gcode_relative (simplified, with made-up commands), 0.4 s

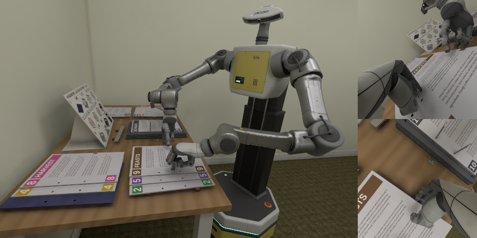R 635 -9 796, 29 69 -66, -27 -60 -75, 24, tips 15 32 134, 25 72 136, 7 72 136, -11 43 71. L 701 154 787, 28 -26 -92, -67 64 -38, 0, tips 22 -47 87, 18 -52 135, 6 -47 80, -11 -43 72. Base. Camera 1030 644 1180, -54 -78 -31, -83 55 6

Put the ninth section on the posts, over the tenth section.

T1 G91 G1 X3.0 Y8.0 Z6.7 A5.4 B-2.4 C-0.1 S20.1
T1 M100 (thumb) -0.1 3.1 1.0
T1 M100 (index) -0.4 1.9 0.3
T1 M100 (middle) 0.1 1.3 0.7
T2 G91 G1 X-0.4 Y0.5 Z2.0
T2 M100 (index) 0.3 0.9 0.4
